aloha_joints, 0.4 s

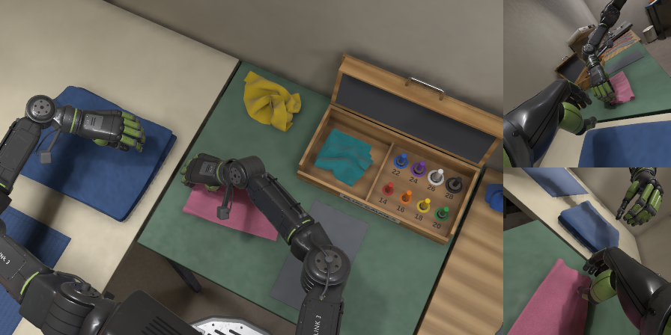R joints 71 -9 -94 54 108 -44 -50, 446 227 882, -1 13 -99, -12 98 13, 34, tips 15 22 124, 21 71 125, 4 71 125, -13 72 122, -28 74 109. L joints 21 74 -23 78 140 -74 -87, 432 395 993, 16 -44 -89, -31 83 -46, 27, tips 15 -26 124, 21 -68 125, 4 -68 125, -12 -68 122, -28 -69 109. Torso joints 472. Base. Camera 84 -174 2371, 29 19 -94, 45 -89 -4
[0.363, 1.289, -0.401, 1.361, 2.449, -1.298, -1.526, 0.28, 0.015, -0.026, 0.124, 0.021, -0.068, 0.125, 0.004, -0.068, 0.125, -0.012, -0.068, 0.122, -0.028, -0.069, 0.109, 1.236, -0.151, -1.634, 0.939, 1.880, -0.760, -0.869, 0.36, 0.015, 0.022, 0.124, 0.021, 0.071, 0.125, 0.004, 0.071, 0.125, -0.013, 0.072, 0.122, -0.028, 0.074, 0.109, 0.472, 0.000, 0.000, 0.000]

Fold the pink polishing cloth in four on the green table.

[0.367, 1.287, -0.401, 1.356, 2.446, -1.302, -1.526, 0.28, 0.015, -0.026, 0.124, 0.021, -0.068, 0.126, 0.004, -0.067, 0.125, -0.012, -0.068, 0.122, -0.028, -0.069, 0.109, 1.232, -0.153, -1.633, 0.935, 1.879, -0.754, -0.871, 0.36, 0.015, 0.022, 0.124, 0.021, 0.071, 0.125, 0.004, 0.071, 0.125, -0.013, 0.072, 0.122, -0.028, 0.074, 0.109, 0.472, 0.000, 0.000, 0.000]
